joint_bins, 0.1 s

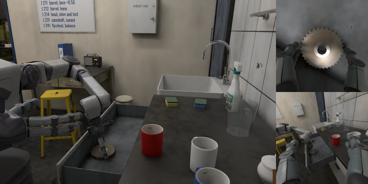R joints 29 39 -2 135 -82 55 -111, 447 -68 1108, 32 95 -7, 94 -32 -12, 126, tips 0 -75 146, 12 74 147, -12 74 147. L joints 20 90 -27 132 -117 72 -12, 398 358 739, 17 12 -98, 50 -86 -2, 121, tips 0 69 147, 12 -70 148, -12 -68 148. Torso joints 151. Camera 728 -474 1293, -18 94 -29, 98 19 1

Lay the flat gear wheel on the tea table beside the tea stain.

128 128 128 128 128 128 128 255 128 128 128 128 128 128 128 128 128 128 127 128 128 127 128 128 239 128 130 127 128 126 127 128 126 127 128
